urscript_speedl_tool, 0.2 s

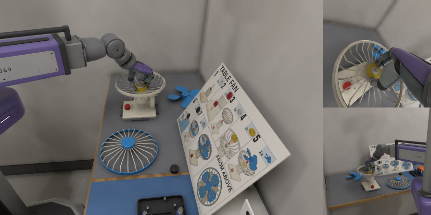R -81 465 752, -1 100 0, 79 1 61, 38, tips 14 21 122, 24 74 123, 6 73 122, -8 28 67, -16 30 58. Camera 596, 1 61 79, 100 -1 0

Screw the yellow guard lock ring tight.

speedl(in_tool([0.002, 0.002, -0.004, 0.01, -0.01, 2.00]), a=5)
rq_move(192)
set_thumb([0.000, 0.000, 0.000])
set_index([0.000, 0.000, 0.000])
set_middle([0.000, 0.000, 0.000])
set_ring([0.000, 0.000, 0.000])
set_little([0.000, 0.000, 0.000])
